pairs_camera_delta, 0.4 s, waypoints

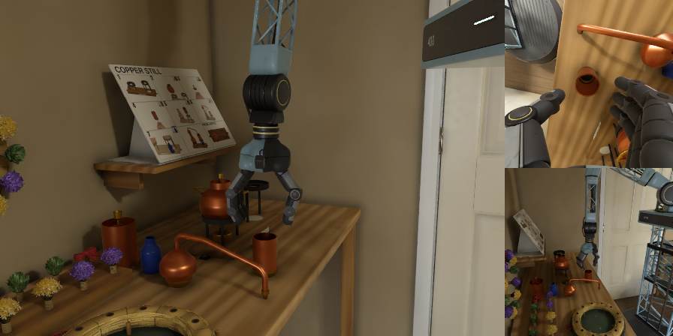R 27 106 974, -2 98 18, -98 -6 21, 86, tips 0 -56 176, 30 53 178, 0 53 178, -30 53 178. Camera 1227, -2 -98 -18

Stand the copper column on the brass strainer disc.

position x=+3 y=+22 z=+1 rotation rx=+0.3 ry=+0.5 rz=+0.6 grip=+1 thumb thumb_x=+0 thumb_y=+0 thumb_z=+0 index index_x=+0 index_y=+0 index_z=+0 middle middle_x=+0 middle_y=+0 middle_z=+0 ring ring_x=+0 ring_y=+0 ring_z=+0
